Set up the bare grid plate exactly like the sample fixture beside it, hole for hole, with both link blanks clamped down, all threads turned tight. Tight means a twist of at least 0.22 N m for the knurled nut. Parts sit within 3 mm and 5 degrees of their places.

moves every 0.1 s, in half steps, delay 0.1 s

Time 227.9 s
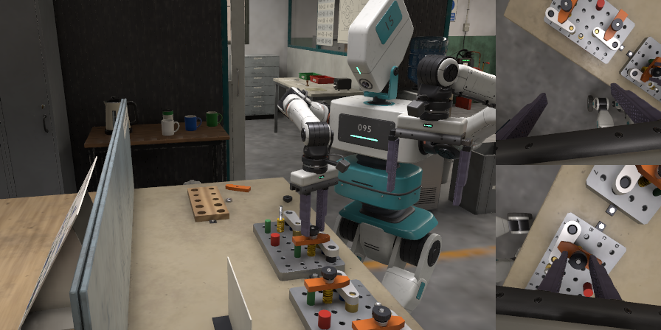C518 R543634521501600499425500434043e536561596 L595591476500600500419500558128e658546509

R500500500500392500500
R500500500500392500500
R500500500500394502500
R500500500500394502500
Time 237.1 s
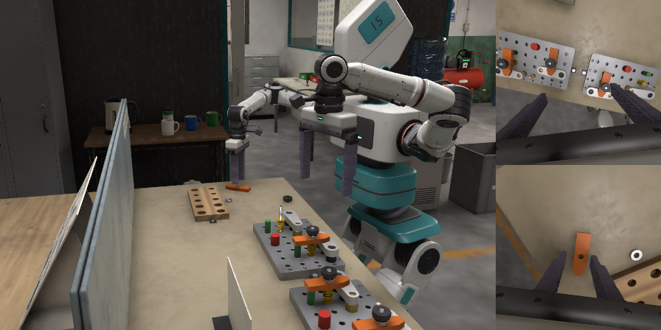C518 R491649665500600500463500407048e528572729 L544591494500600500444500583128e616546503

hold
hold
R497508495500498500500e494490489
R493520491e490492486
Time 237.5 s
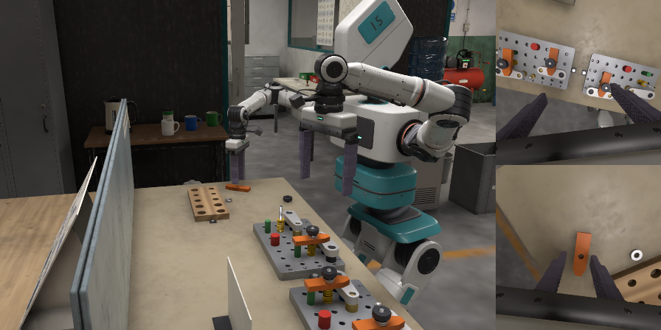C518 R491649665500600500463500407048e528573729 L544591494500600500444500583128e616546503

R493524493500498500500
R498526498
R500522500
R500518500500500500460
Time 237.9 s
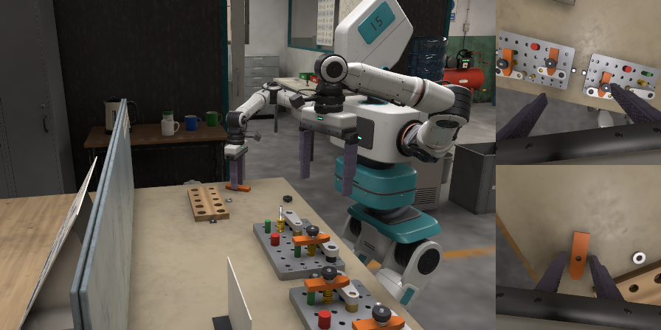C518 R490655664501600500464500407048e527572727 L544591494500600500444500583128e616546503

R500510500500500500460
R500504500500500500460
hold
R500500500500500500466
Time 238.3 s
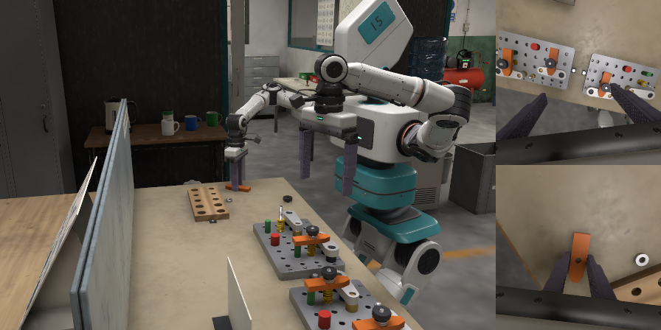C518 R490657663501600500464500407030e526573727 L544591494500600500444500583128e616546503

hold
R500496498500498500500
R505482483500482500500
R512464463500462500500
R521460437500436502500
